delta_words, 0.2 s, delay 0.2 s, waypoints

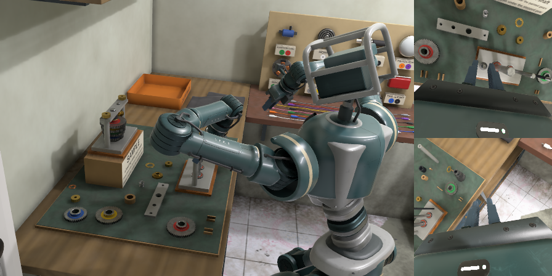R 280 605 1453, -36 83 43, 77 -1 64, 18. L 20 676 1158, -42 90 7, 15 0 99, 24. Base. Camera 825, 4 46 89, 100 -8 0

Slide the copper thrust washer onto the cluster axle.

R right 0 L left 50 up 54 near 5 cw 8 tipleft 1 B500500500
